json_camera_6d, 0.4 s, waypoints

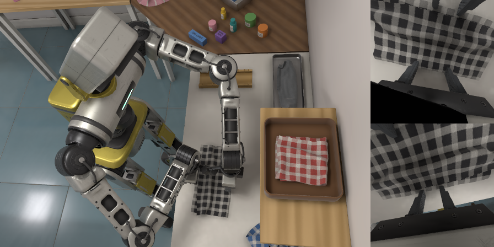R 38 199 1266, 16 45 88, -15 89 -43, 36. L 163 207 1235, 8 45 89, 15 -89 43, 67. Base. Camera 1222, -17 -45 -88
{"right": {"position": [0.038, 0.199, 1.266], "rotation": [0.976, 0.065, -0.209, -0.151, 0.890, -0.429], "gripper": 0.036}, "left": {"position": [0.163, 0.207, 1.235], "rotation": [-0.985, -0.102, 0.140, 0.153, -0.889, 0.431], "gripper": 0.067}, "base": [0.000, 0.000, 0.000]}

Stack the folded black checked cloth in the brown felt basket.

{"right": {"position": [0.038, 0.200, 1.270], "rotation": [0.976, 0.065, -0.208, -0.151, 0.891, -0.429], "gripper": 0.036}, "left": {"position": [0.163, 0.209, 1.238], "rotation": [-0.984, -0.100, 0.145, 0.154, -0.889, 0.432], "gripper": 0.067}, "base": [0.000, 0.000, 0.000]}
